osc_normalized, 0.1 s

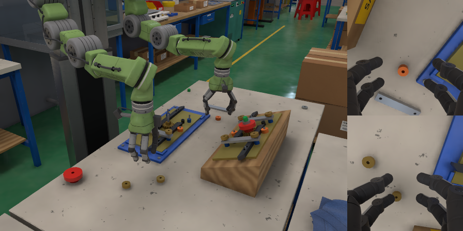R 647 -178 76, -1 1 -100, -55 84 1, 35, tips 18 -25 147, 18 25 147, -18 25 146, -18 -25 147. L 556 256 54, 0 0 -100, -64 -77 1, 74, tips 19 49 147, 18 -42 147, -18 -42 147, -18 39 147. Base. Camera 1292 -614 598, -68 58 -45, 65 76 0

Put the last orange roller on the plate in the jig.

[0.053, -0.129, -0.044, 0.000, 0.003, -0.022, 0.45, 0.000, 0.000, 0.000, 0.000, 0.000, 0.000, 0.000, 0.000, 0.000, 0.000, 0.000, 0.000, 0.002, 0.010, -0.029, 0.003, -0.004, 0.134, 0.11, 0.000, -0.022, 0.000, 0.000, 0.021, 0.000, 0.000, 0.021, 0.000, 0.000, -0.022, 0.000, 0.000, 0.000, 0.000]
